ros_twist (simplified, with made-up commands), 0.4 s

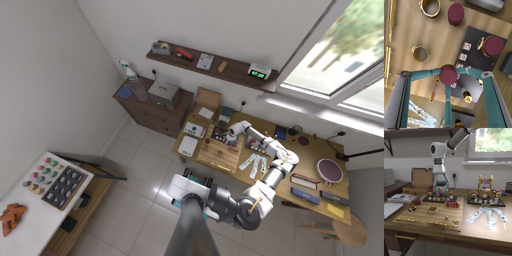R 522 -130 98, 0 0 -100, 98 -22 0, 43, tips 0 -27 199, 24 14 199, -24 14 199. Base. Camera 33 16 1258, 39 17 -91, 38 -92 0

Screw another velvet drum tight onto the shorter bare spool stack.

twist: {linear: {x: 0.164, y: -0.118, z: 0.057}, angular: {x: 0.01, y: 0.00, z: 1.00}}
gripper: {position: 0.028}
thumb: {thumb_x: 0.000, thumb_y: 0.000, thumb_z: 0.000}
index: {index_x: 0.001, index_y: -0.002, index_z: -0.003}
middle: {middle_x: 0.000, middle_y: 0.002, middle_z: -0.001}
cmd_vel: {linear: {x: 0.000, y: 0.000}, angular: {z: 0.000}}
